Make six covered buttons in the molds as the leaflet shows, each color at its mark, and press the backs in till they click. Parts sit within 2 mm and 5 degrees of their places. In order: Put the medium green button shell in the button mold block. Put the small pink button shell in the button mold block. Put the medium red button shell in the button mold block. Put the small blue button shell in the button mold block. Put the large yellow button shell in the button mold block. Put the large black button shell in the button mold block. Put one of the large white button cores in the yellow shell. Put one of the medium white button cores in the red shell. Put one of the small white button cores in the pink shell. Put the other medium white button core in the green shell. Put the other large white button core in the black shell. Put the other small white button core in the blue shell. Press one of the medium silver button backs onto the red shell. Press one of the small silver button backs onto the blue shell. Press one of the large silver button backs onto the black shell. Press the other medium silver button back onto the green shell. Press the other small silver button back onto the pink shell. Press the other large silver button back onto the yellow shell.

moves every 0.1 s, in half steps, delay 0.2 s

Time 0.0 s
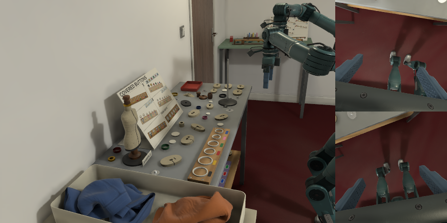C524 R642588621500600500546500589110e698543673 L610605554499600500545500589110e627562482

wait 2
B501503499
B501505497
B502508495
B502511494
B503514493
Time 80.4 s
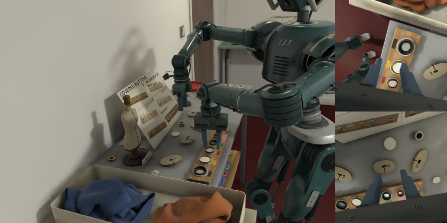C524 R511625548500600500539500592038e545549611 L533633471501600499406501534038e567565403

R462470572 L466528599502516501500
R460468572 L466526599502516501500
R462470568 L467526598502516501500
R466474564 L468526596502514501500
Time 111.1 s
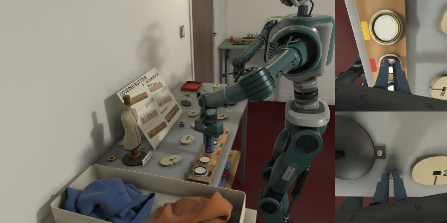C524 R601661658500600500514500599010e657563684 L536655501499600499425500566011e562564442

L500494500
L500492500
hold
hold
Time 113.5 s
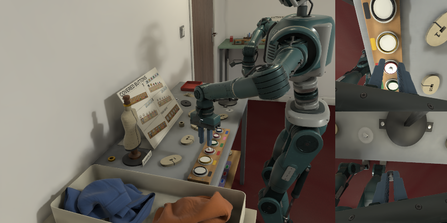C524 R603636622497600501509499600010e646559684 L531642492500600500425500566026e571561435

R443482413499498497500 L489492477
R442484415 L490494479
R443486413498498499500 L489496481
R441490412498498499500
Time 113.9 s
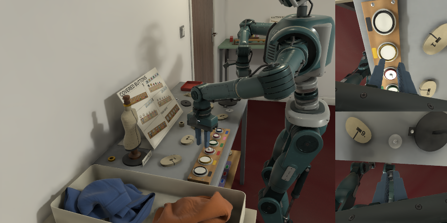C524 R591632603499600501509499600010e617558674 L528640486500600500424500566026e574560433

R440494414 L498500495501500498500
R440500414498500499500e430504420
R441504412e436502417 L500500500
R444512411e444512414 Le499500502
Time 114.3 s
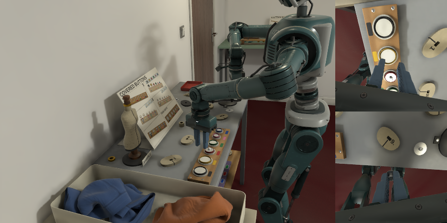C524 R579630584500600501508499600010e598559659 L527640484500600500425500566026e575560433

R444518414499502502500
R446526415499504502500
R445534417499504502500
R446540420499504502500
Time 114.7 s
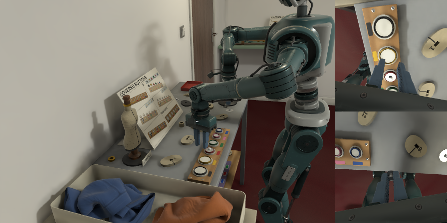C524 R567633566500600500509500600010e585562640 L527640484500600500425500566026e575560433

R450546426500504500500
R459546439500504500500
R469538455499504502500
R482522478
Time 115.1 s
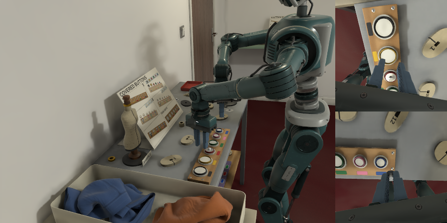C524 R556642549501600501512499599010e580568621 L527640484500600500425500566026e575560433

hold
hold
hold
hold
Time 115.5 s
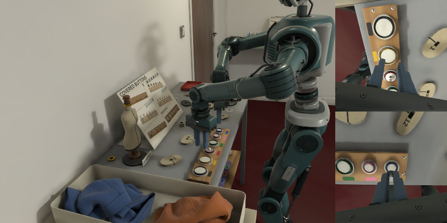C524 R553646544500600500513500599010e579572613 L527640484500600500425500566026e575560433

hold
R499522502
R499542502
R500542500
R500528500
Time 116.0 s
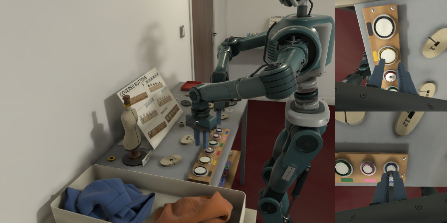C524 R553647545500600500513500599010e580572613 L527640484500600500425500566026e575560433

R501516498
R501512498
R500512500
R500514500
